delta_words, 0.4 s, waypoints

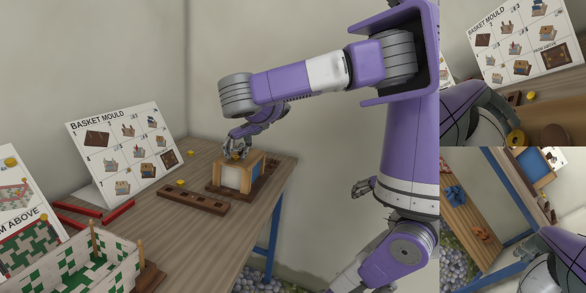R 603 534 876, -6 93 35, -96 -15 25, 96, tips 15 -12 123, 21 106 124, 4 106 125, -13 107 122. L 71 364 865, -11 99 -1, 99 11 9, 33, tips 15 -23 124, 24 -71 125, 6 -70 126, -10 -40 66. Base. Camera 1303, 1 36 93, 100 -4 0

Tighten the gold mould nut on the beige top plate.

R right 0t500500500i500500500r500500500 L down 1 ccw 2 close 4t500497500i500502500m500504499r500500500 B500500500
